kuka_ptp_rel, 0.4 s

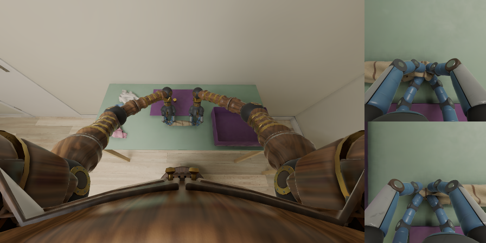R joints 25 53 -98 60 77 -86 -4, 590 -117 828, -44 0 -90, 64 70 -32, 22, tips 0 -22 179, 20 1 179, 0 20 178, -21 0 179. L joints 24 50 -91 59 71 -90 -6, 595 114 828, -44 0 -90, -64 70 31, 8, tips 0 15 175, 14 1 174, 0 -13 174, -14 1 174. Torso joints 561. Base. Head 0 62. Camera 103 0 1786, 46 0 -89, 0 -100 0

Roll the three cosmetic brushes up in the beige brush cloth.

R: PTP_REL {A1 0.02, A2 0.05, A3 0.04, A4 0.09, A5 0.02, A6 -0.09, A7 0.05}
R: GRIP(38.8)
R: SET_thumb({thumb_x 0.0, thumb_y -5.6, thumb_z 0.2})
R: SET_index({index_x 5.8, index_y -0.6, index_z -0.1})
R: SET_middle({middle_x 0.0, middle_y 9.0, middle_z 0.3})
R: SET_ring({ring_x -6.0, ring_y 0.0, ring_z -0.2})
L: PTP_REL {A1 0.02, A2 0.04, A3 0.05, A4 0.10, A5 0.01, A6 -0.10, A7 0.05}
L: GRIP(38.2)
L: SET_thumb({thumb_x 0.0, thumb_y 10.7, thumb_z 2.2})
L: SET_index({index_x 12.0, index_y -0.8, index_z 3.0})
L: SET_middle({middle_x -0.3, middle_y -13.3, middle_z 2.9})
L: SET_ring({ring_x -12.2, ring_y 0.2, ring_z 3.0})
